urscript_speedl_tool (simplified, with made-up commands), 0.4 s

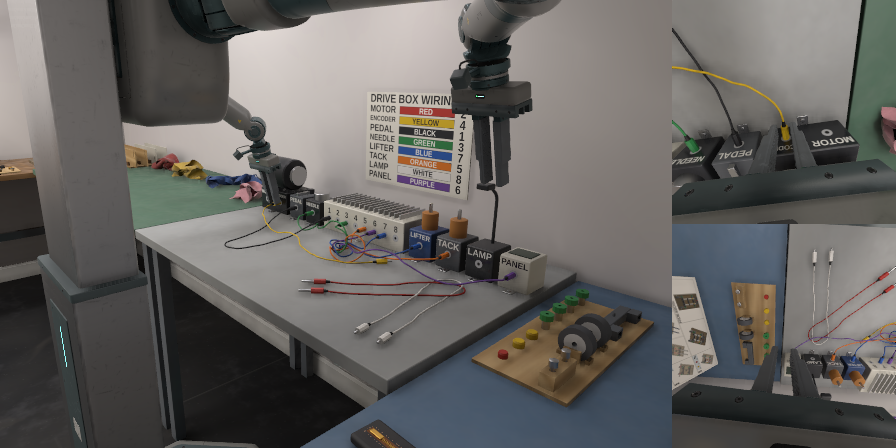R 285 165 868, 19 97 15, -59 -1 80, 23. L -218 405 1689, 19 97 16, -66 0 75, 23. Base. Camera 460, 0 28 96, 100 0 0

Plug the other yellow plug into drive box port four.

right: speedl(in_tool([0.001, 0.001, -0.001, 0.00, 0.00, 0.00]), a=5)
right: rq_move(210)
left: speedl(in_tool([0.101, -0.163, -0.100, 0.15, 0.00, 0.59]), a=5)
left: rq_move(210)
set_base([0.000, 0.000, 0.000])
